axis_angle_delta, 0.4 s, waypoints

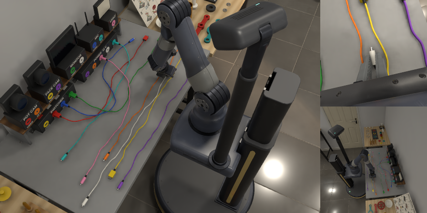R 352 -197 15, 0 -49 -87, -100 0 0, 11. Base. Camera -123 783 1320, 26 -50 -83, -88 -47 0

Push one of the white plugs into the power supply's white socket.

position: 0.1 0.0 1.7; rotation: 0.12 0.24 0.96 0.3; gripper: 0.0
base: 0.0 0.0 0.0
